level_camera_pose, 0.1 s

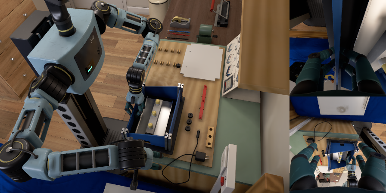R -69 746 297, 6 95 32, -98 0 18, 100, tips 18 -58 131, 19 58 131, -19 58 131, -19 -58 131. L -134 947 619, -13 93 -33, 96 4 -27, 0, tips 18 8 130, 19 -7 130, -19 -7 131, -19 7 130. Base. Camera 1793, -7 79 61, 100 9 0
R483687324506595532402500518100t500500500i500500500m500500500r500500500 L466737405487593467596504473000t500500500i500500500m500500500r500500500 B500500500

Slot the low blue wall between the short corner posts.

R483687324506595532402500518099 L466737405487593466596503473002t500503500i500497500m500497500r500503500
